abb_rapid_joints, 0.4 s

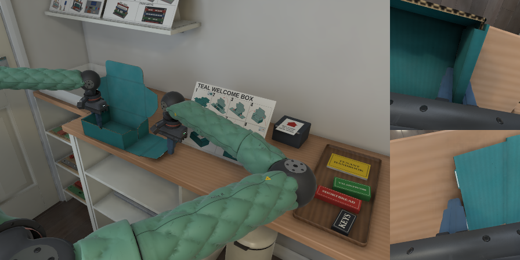R joints 89 34 -87 106 -89 88 -108, 738 -33 15, 0 9 -100, 1 100 9, 0. L joints 107 60 -109 108 95 -83 45, 743 369 18, 1 1 -100, 2 100 1, 9. Torso joints 523. Base. Camera -24 -576 661, 75 43 -51, 50 -87 1
T_ROB_R: MoveAbsJ [88.9,34.0,-86.8,106.0,-88.9,87.9,-107.5], vmax, fine, tool0;
T_ROB_R: g_MoveTo 0.0;
T_ROB_L: MoveAbsJ [106.9,60.4,-109.3,107.9,95.2,-82.8,45.0], vmax, fine, tool0;
T_ROB_L: g_MoveTo 9.0;
Set_torso [522.7];
Set_base [0.0,0.0,0.0];

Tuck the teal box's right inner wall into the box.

T_ROB_R: MoveAbsJ [88.5,34.4,-86.2,106.4,-88.8,86.9,-106.9], vmax, fine, tool0;
T_ROB_L: MoveAbsJ [106.7,60.2,-109.6,107.7,95.1,-83.1,45.1], vmax, fine, tool0;
T_ROB_L: g_MoveTo 4.1;
Set_base [-0.1,0.0,0.0];
